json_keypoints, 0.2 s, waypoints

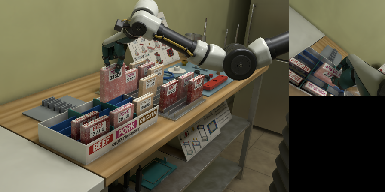R 686 -227 251, 0 0 -100, 87 -49 0, 8, tips 15 30 124, 15 62 125, 7 45 63, -10 43 56, -22 42 51. Base. Camera 497 906 638, 6 -92 -39, -99 -10 6
{"arm": {"points": [686.7, -226.5, 371.4, 674.2, -219.8, 251.4, 698.7, -233.6, 251.4], "thumb": [15.1, 30.5, 124.1], "index": [15.3, 62.3, 125.2], "middle": [6.9, 44.8, 62.6], "ring": [-10.0, 43.3, 55.6], "little": [-21.8, 42.0, 51.3]}, "base": [0.0, 0.0, 0.000]}

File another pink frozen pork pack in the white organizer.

{"arm": {"points": [687.0, -226.6, 370.5, 678.1, -221.9, 250.5, 695.6, -231.7, 250.5], "thumb": [16.1, 43.5, 120.9], "index": [17.2, 50.3, 121.9], "middle": [6.8, 45.0, 63.3], "ring": [-10.1, 43.6, 55.3], "little": [-21.4, 41.9, 51.5]}, "base": [0.1, 0.1, 0.000]}
